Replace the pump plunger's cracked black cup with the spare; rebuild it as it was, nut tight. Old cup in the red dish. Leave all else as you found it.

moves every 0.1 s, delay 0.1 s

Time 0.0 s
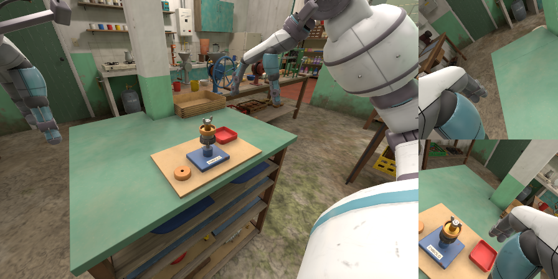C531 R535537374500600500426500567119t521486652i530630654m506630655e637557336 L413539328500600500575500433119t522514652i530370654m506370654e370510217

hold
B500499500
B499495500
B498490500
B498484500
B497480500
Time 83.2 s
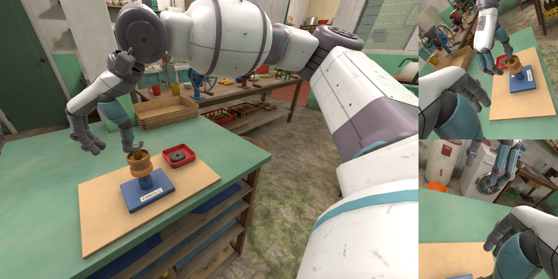C531 R440554334500600500400500497048t525523654i530591654m506591655e575510368 L398540300500600500453500412070t521487653i530397654m505397654e358536182

R507500523500498501500t497505499
R517500519t496503499
R523501508500498500500t495500500e523514498
R524501497500498500500t496498500e521512497
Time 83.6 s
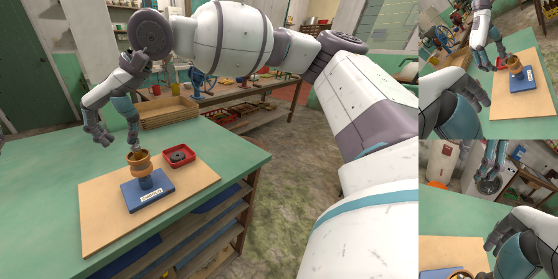C531 R446554341500600500400500495040t522531652i530591654m506591655e582514367 L398540300500600500453500412070t521487653i530397654m505397654e358536182

R519501485500498500500t498496501e515507497
R511500478500498500500t499495501
R499500476t501494501
R491501481500499500500t503497500
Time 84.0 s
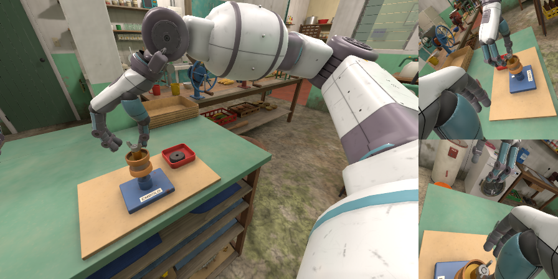C531 R450554333499600500400499492046t517525653i530591654m506591655e585515366 L398540300500600500452500412070t521487653i530397654m505397654e358536182

R502503498500499500500t505499500
R516506513t505503500
R517504514t503503500
R508501507t501502500
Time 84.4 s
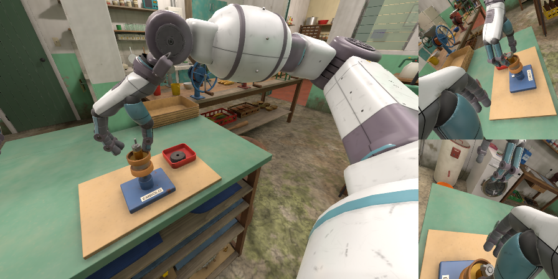C531 R454556335499600500400499491046t522524653i530591654m506591655e589517366 L398540300500600500453500412070t521487653i530397654m505397654e358536182

hold
R498501499500500499500
Rt499501500
hold
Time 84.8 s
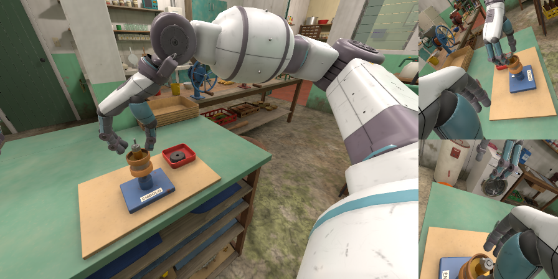C531 R454556335500600500400500491045t522525653i530591654m506591655e590517366 L398540300500600500453500412070t521487653i530397654m505397654e359536182

hold
hold
Rt500503500i500497500m500496500
R500500501t500505500i500496500m500494500
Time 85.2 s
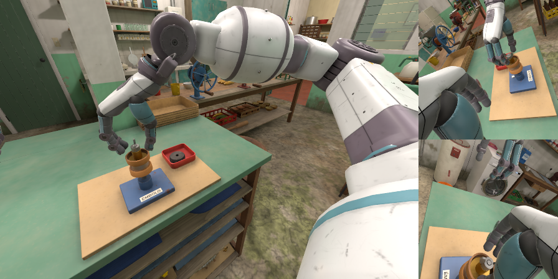C531 R454556335500600500400500491043t521526653i530590654m506590655e589517366 L398540300500600500453500412070t521487653i530397654m505397654e358536182

Rt500505500i500496500
R500499501t500504500i500496500m500494500
R500499500t500504500i500496500m500494500
Rt500504500i500496500m500494500
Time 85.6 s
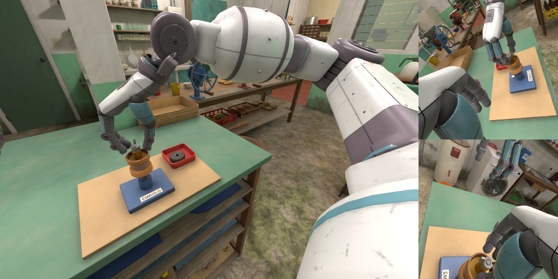C531 R454556336500600500400500491031t521532653i530585654m506582655e589517366 L398540300500600500452500412070t521487653i530397654m505397654e358536182

Rt500504500i500496500m500494500
Rt500504500i500496500m500494500
Rt500505500i500496501m500494500
Rt500505500i500496501m500494500
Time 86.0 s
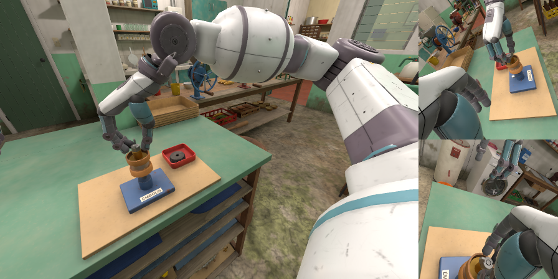C531 R454556335500600500400500491020t522537653i530580655m506575655e589517366 L398540300500600500452500412070t521487653i530397654m505397654e358536182

Rt500505500i500495500m500499500
Rt500505500i500493499m500500499
Rt500500499i500493500m500500499
Rt500502499i500499499m500498499
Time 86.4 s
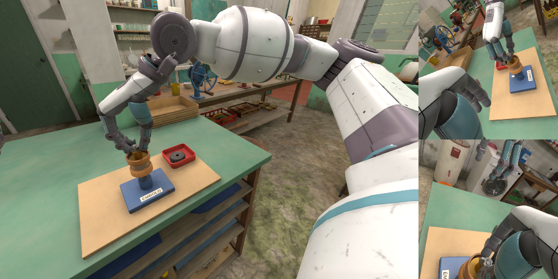C531 R454556335500600500400500491014t522540654i530575655m506575655e589517366 L398540300500600500452500412070t521487653i530397654m505397654e358536182

Rt501512496i499493497m500494498
R500500500500502500500t502523493i499487495m500491497
R500500500500511500500t502523493
R500500500500521500500i500487496e500497500
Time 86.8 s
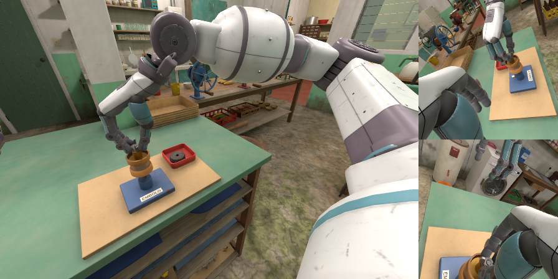C531 R454556335500600500400500497011t522542653i530573654m505572655e589516365 L398540300500600500452500412070t521487653i530397654m505397654e358536182

R499500500501529500500t502522493i499487495m501492497
R499500500501533500500t502523492i499485494m501491496
R499500500501535500500t502526490i499484493m501490495
R499500500500536500500t503529489i500482493e477480501
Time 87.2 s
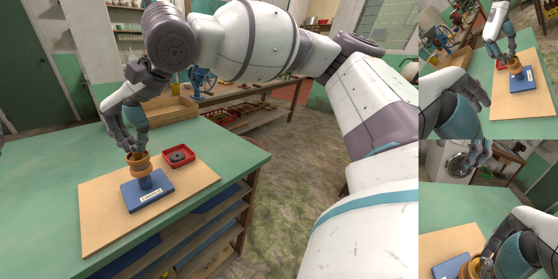C531 R454556335500600500409500542010t522542653i530573654m506572655e586511365 L398540300500600500452500412070t521487653i530397654m505397654e358536182

R499499500500536500500
R498499500501536500500
R498500500501536500500e461470498
R498499500501535500500
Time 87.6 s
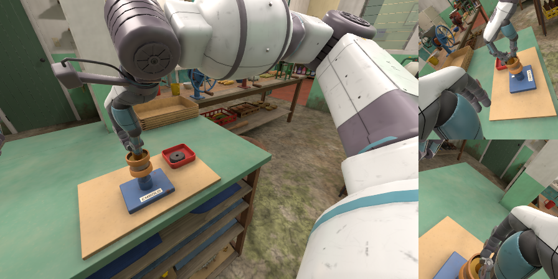C531 R454556335499600500442500582010t521542653i531571654m506573655e573501366 L398540300500600500452500412070t521487653i530397654m505397654e358536182

R499500500501532499500
R499500500501528499500e464480496
R499499500500517499500t505530488i498486494m501488495
hold
